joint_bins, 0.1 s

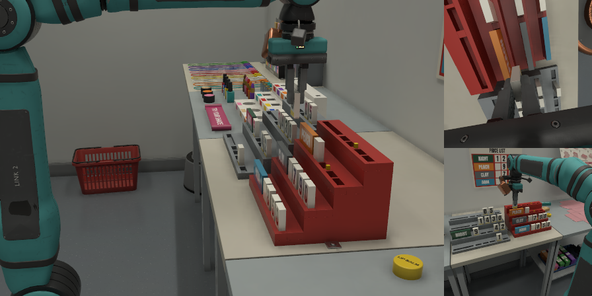R joints -22 -5 95 1 90 -86, 567 206 205, 0 1 -100, -95 -30 0, 11. Camera 624 -823 432, -19 93 -31, 98 20 -1

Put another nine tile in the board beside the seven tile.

136 130 125 128 130 120 0
